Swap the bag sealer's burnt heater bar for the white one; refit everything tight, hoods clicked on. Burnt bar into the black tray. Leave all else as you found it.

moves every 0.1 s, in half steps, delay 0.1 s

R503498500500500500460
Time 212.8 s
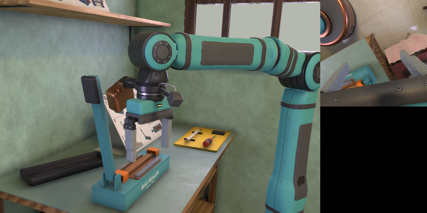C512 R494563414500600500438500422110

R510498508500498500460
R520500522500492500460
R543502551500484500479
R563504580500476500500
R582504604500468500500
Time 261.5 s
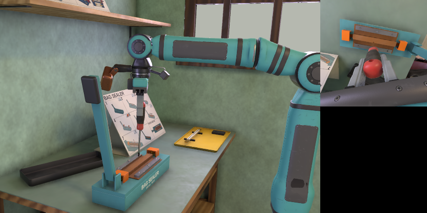C512 R483562506500600500491500400031

R518496495500630500500
R517496496500632500500
R517498496500634500500
R517500496500634500500
R517504496500636500500
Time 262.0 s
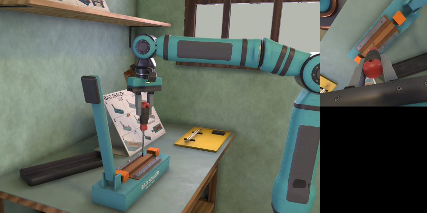C512 R486562505499600500411500455031

R517504496500636500500
R515506497500636500500
R515506497500636500500
R516506499498636501500
R518506497498634501500
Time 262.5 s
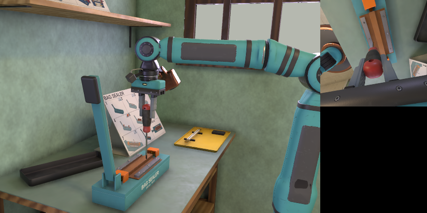C512 R489564505499600501416499555031

R518506497497630500500
R515506497497614500500
R512504499497588500500
R509500499500556500500
R504498499500528500500
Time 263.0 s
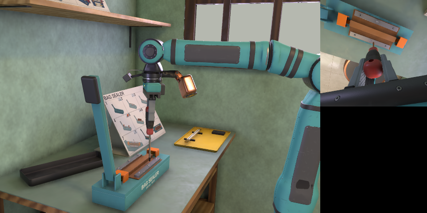C512 R492566504499600500483499598031

hold
hold
hold
R498498487500502500500
R491500477
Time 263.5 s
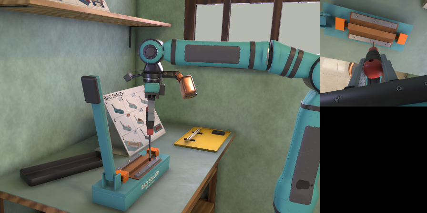C512 R492566504500600500495499600031

R491502477
R496506488
R502512496
R503516500498492501500
R502512499500452500500
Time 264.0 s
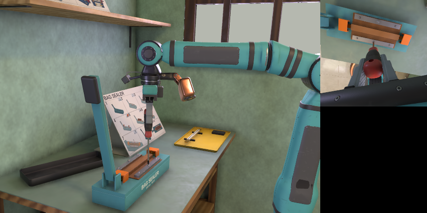C512 R491567501500600500496499600031

R502506499500408500500
R500504497500374500500
R502504496500364500500
R502504496502362499500
R504504495502362499500
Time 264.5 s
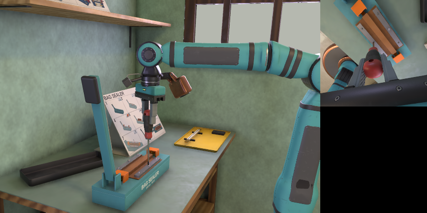C512 R491568501500600500429500570031

R502504496500364500500
R505502497500366500500
R505502497500368500500
R506502498500368500500
R504502499500368500500
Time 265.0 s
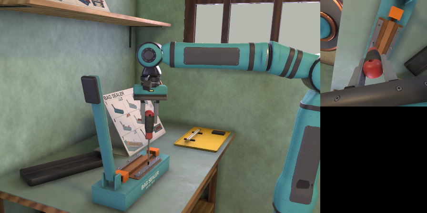C512 R491568500500600500401500485031

R504502499500368500500
R504502499500368500500
R506502501500368500500
R506502501500368500500
R504502502500370500500
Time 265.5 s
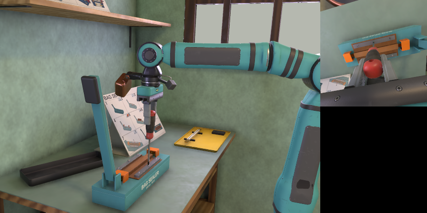C512 R492568500500600501469501405031

R504502502500370500500
R502502503499368498500
R502502503499368498500
R501502502499368498500
R501502502500368500500
